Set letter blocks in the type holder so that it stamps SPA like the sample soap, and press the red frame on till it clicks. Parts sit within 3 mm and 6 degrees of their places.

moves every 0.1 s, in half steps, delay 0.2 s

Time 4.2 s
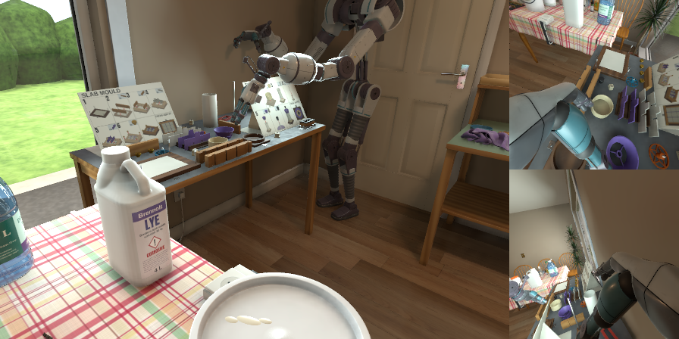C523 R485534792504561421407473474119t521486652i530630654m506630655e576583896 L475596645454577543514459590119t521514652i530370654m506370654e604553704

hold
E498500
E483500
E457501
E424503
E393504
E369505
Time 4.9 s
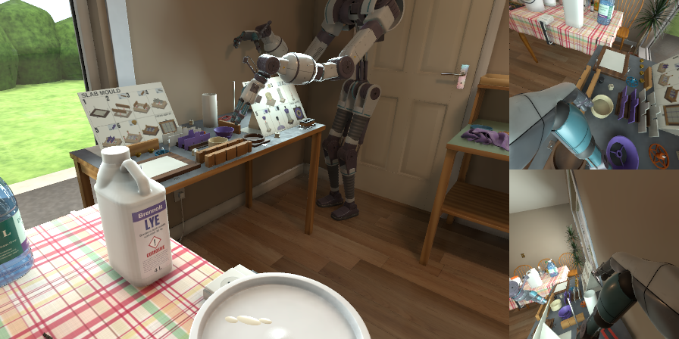C523 R485534792504561421407473474119t521486652i530630654m506630655e576583896 L475596645454577543514459590119t521514652i530370654m506370654e604553704

E354506
E350506
E357506
E375505
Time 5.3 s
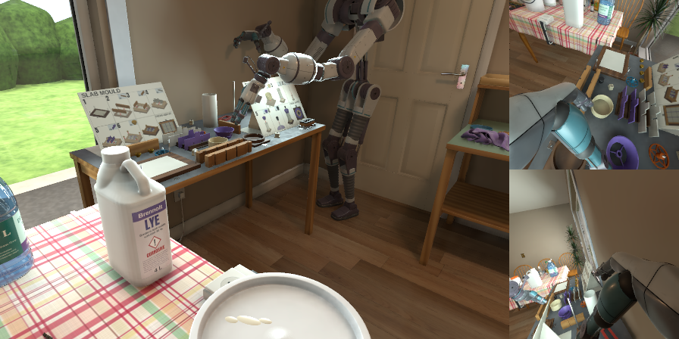C523 R485534792504561421407473474119t521486652i530630654m506630655e576583896 L475596645454577543514459590119t521514652i530370654m506370654e604553704

E402504
E436503
hold
hold
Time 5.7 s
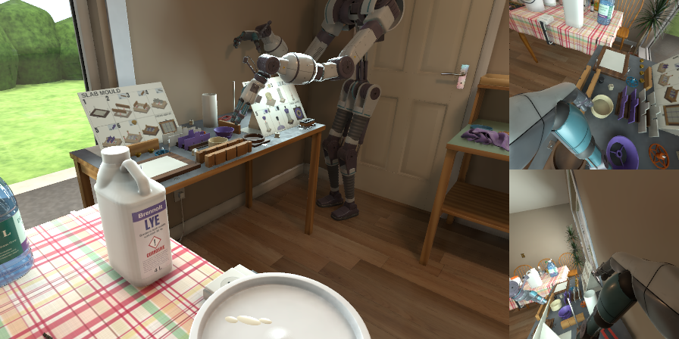C523 R485534792504561421407473474119t521486652i530630654m506630655e576583896 L475596645454577543514459590119t521514652i530370654m506370654e604553704

hold
hold
hold
hold
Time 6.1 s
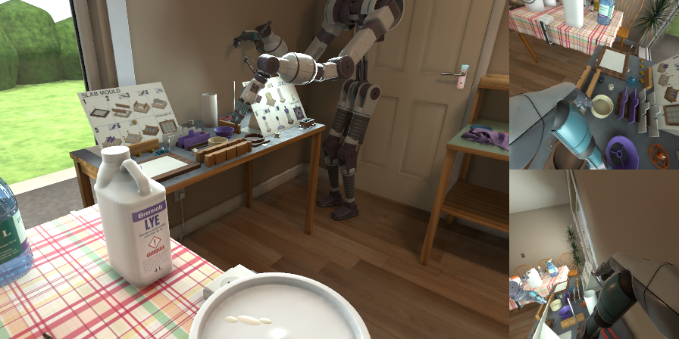C523 R485534792504561421407473474119t521486652i530630654m506630655e576583896 L475596645454577543514459590119t521514652i530370654m506370654e604553704

hold
Ri499500500m500498500
Ri497500500m500476498
Ri494500500m501446482
Ri493500499m502435454
Rm502455449
Rm502482466
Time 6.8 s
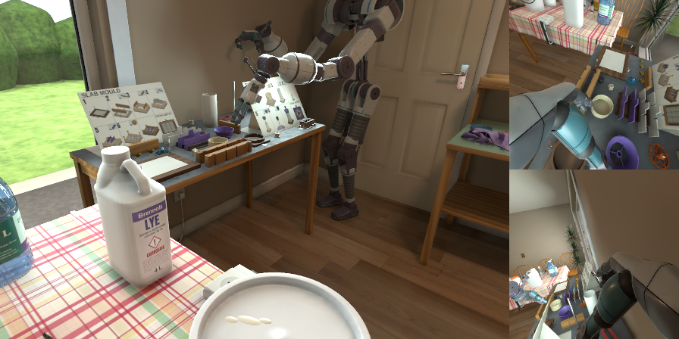C523 R485534792504561421407473474101t521486652i525629653m506586643e576583896 L475596645454577543514459590119t521514652i530370654m506370654e604553704

hold
Rm500498492
Ri500499500m500499494
R505504494500502500500t500503501i500496501 L506498505
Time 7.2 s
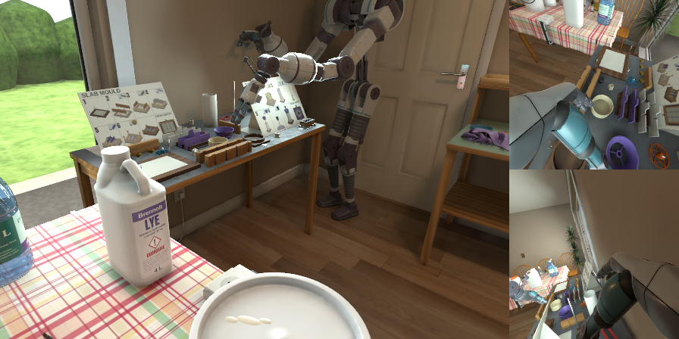C523 R485534792504561421407473474084t521486652i522626654m508555598e576583896 L475596645454577543514459590119t521514652i530370654m506370654e604553704

R514512485500506500500t500507501i500494500 L519492516
R528526471499510502500t500510501i499494499 L536486531500496500500
R538536459499514502500t500510501i500493499 L554480545498494499500e559560512
R545548451500516500500t500510500i500492499 L570478557497490501500
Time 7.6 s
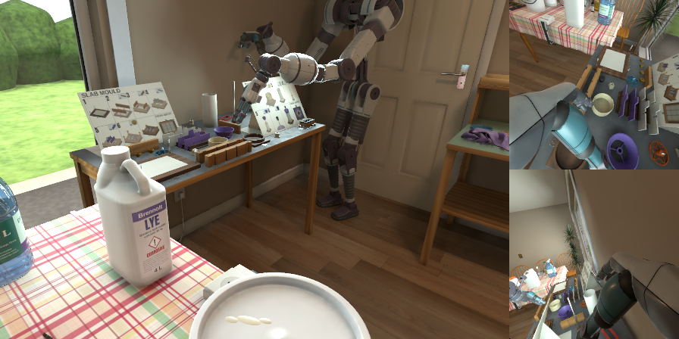C523 R487536790502561420406473477074t522492653i522617656m508554593e578584895 L478595647454578543514459590119t521514652i530370654m506370654e606555705

R545560442500518500500t500510500i500491500 L580476564496484504500
R536572442501516498500t500510500i500490500 L584480569492478507500
R525580445504510496500t500510500i500490500e552522472 L586482570489474508500
R507586454507504490500t500510500i500490500e513504504 L581482570488470510500
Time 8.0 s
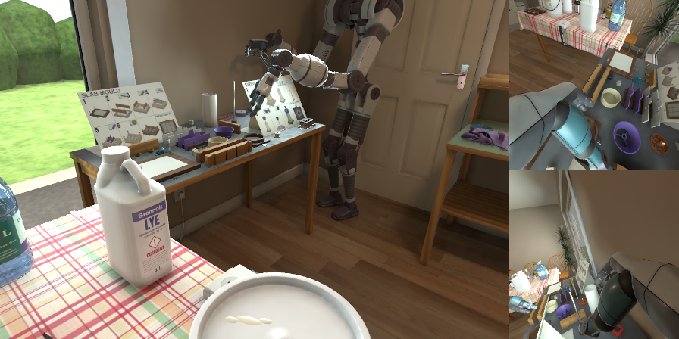C523 R496547778493560421404473489055t522505653i522606655m508554593e592593885 L493590659447578534505463593119t521514652i530370654m506370654e621571710

R488592465509498487500t500510500i500490500e493496510 L576480571488470510500
R480598477510496485500t500510500i501489500 L573484574488470510500
R483596485514496485500t500509500i500495500 L571480573487468512500e559542561
R492598489515498487500t500510500i501495500 L572480576487468512500e564530532
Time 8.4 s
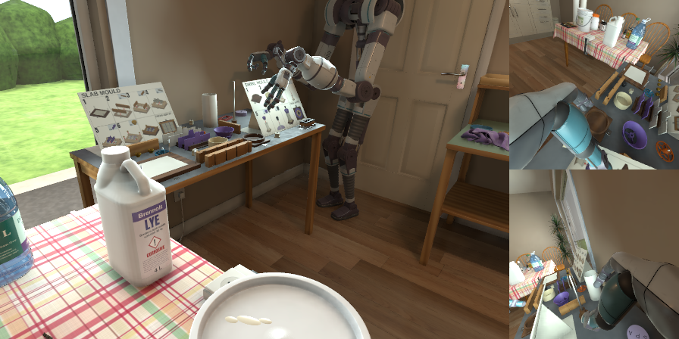C523 R496567769496565424402481489036t522517654i522593655m508554593e598595882 L511585674436576513486472595119t521514652i530370654m506370654e638586723

R501596489513500491500t500503499i500494499m500500499 L573478579486468511500e560526532
R504598487511500492500t501516496i503479495m500500497 L574484580484470510500e557522533
R501596485508498493500t500501500i500499500m500501500 L575490582484472510500e558516522
R498598481507496495500t500501500i500502501m500500501 L572494576483474507500e551514523
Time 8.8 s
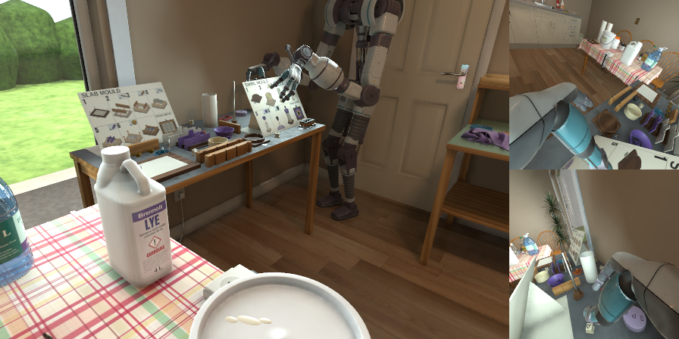C523 R496588767503572431401491486022t522527653i523584654m508554592e598595882 L527580689429570488465480591119t521514652i530370654m506370654e652594734

R496598480505496494500t499496501i498510502 L564498568485478504500e538514535
R498590481505498494500t500499501 L550498552487484503500e526512533
R500578482504498496500 L532496534492488503500e515506523
R503562486504500497500 L518500518
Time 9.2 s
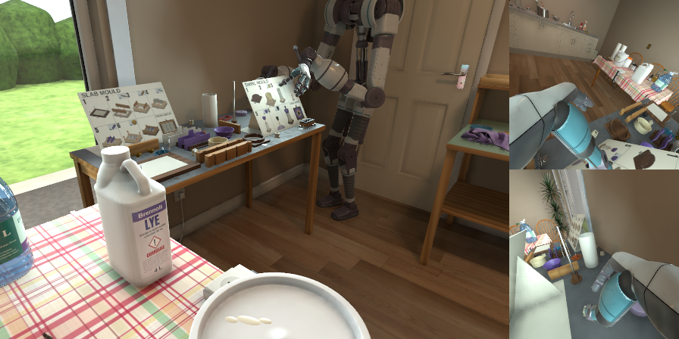C523 R495610763509575434402497483019t522530653i523584654m509554593e599596880 L542578704430563467449489586119t521514652i530370654m506370654e664598740

R501538489503502499500 L505498507498498499500
R503526495
R501510498501500498500
R500500500
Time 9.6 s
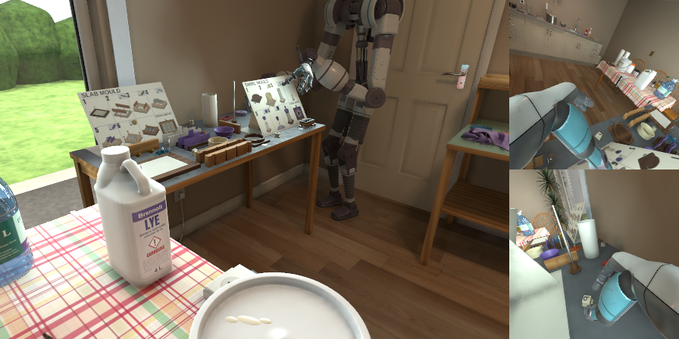C523 R496621760511576436402499483020t522530653i522586654m509554593e600596877 L545578707431562462446491584119t521514652i530370654m506370654e666599743

hold
hold
R498502499e496498504
R496504496e487496507
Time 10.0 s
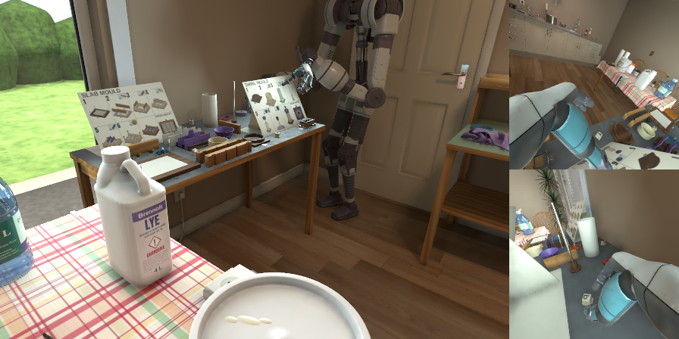C523 R496622760511576436402500483020t522530653i522586654m509554593e600596877 L545578707431562462446491584119t521514652i530370654m506370654e666599743

R494506495500502500500e484494510
R494506495e484494510
R495504493e487496504
R495508493e492498498
